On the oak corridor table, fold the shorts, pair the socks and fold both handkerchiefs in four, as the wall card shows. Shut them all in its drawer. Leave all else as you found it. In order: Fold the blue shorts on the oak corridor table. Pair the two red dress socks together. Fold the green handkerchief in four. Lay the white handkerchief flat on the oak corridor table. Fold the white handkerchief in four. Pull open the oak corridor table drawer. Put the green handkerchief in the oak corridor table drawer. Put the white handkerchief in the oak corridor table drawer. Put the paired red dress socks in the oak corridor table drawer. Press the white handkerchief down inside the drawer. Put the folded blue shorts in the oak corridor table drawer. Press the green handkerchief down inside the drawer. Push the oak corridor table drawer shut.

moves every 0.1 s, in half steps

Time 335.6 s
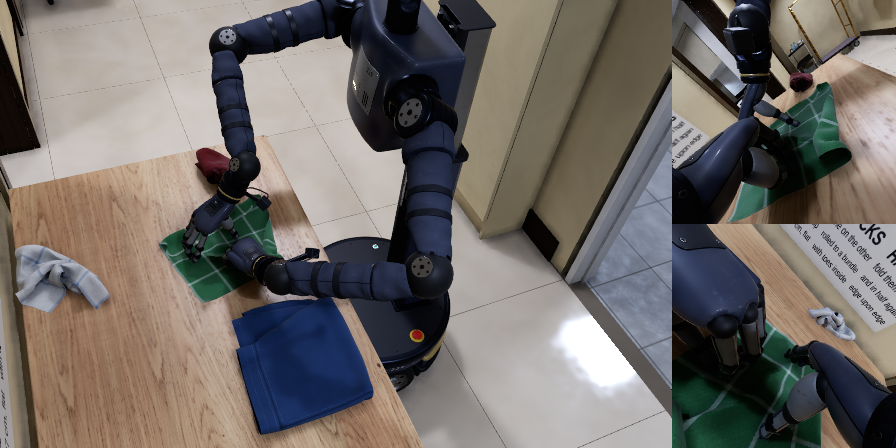C548 R446808505498600499424498435096t515487623i521606624m504607625r488606621l472604602e450725594 L467807491477593530557537427008t515465624i521441625m504442625r487441622l473439609e560742438

R502504501
Rm501500500 L500500500
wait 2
Rm500499500 L501500498
L506500502
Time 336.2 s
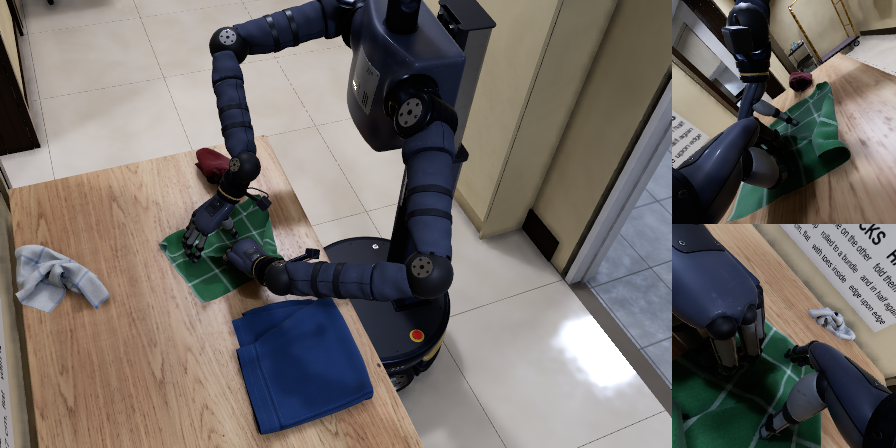C548 R447808505498600499424498435096t515488623i521606624m504607625r488606621l472604602e450725593 L467807491477593530557537427008t515465624i521441625m504442625r487441622l473439609e560742438

L514500508
L524500516
R502504501 L533500521
L537500525e519482495
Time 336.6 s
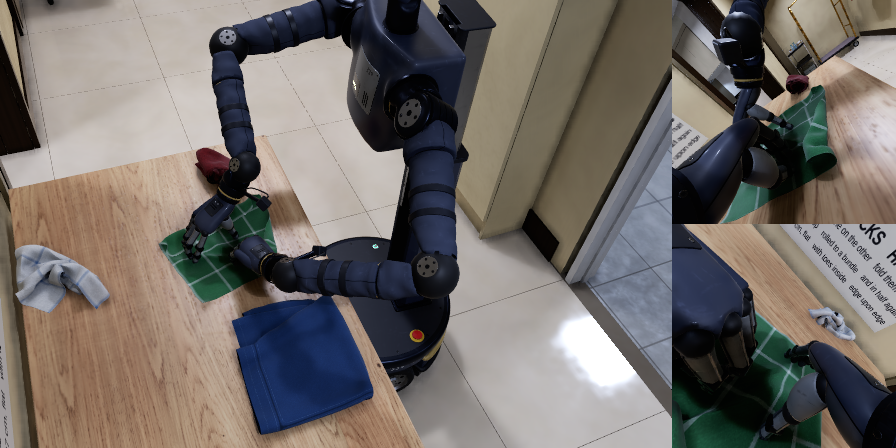C548 R446808505498600499424498435096t515487623i521606624m504607625r488606621l472604602e450725593 L472807494477593530557537427008t515465624i521441625m504442625r487441622l473439609e563741438

Rt501501500 L538500523
L536500525
L537502525
Rm501499501 L538500523
